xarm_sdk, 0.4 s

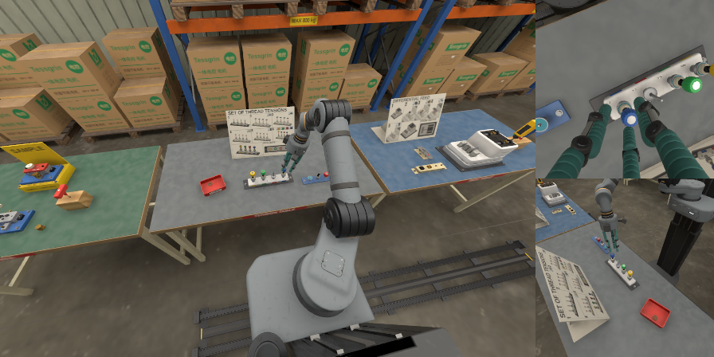R 628 -67 132, 2 22 -97, -32 92 21, 37. Camera 13 155 880, 60 -11 -80, -18 -98 0
arm.set_servo_cartesian([628.4, -67.2, 132.1, 168.1, 5.1, -161.9])
arm.set_gripper_position(245)

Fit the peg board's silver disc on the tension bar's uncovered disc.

arm.set_servo_cartesian([615.5, -170.8, 107.0, 176.4, 2.0, -153.7])
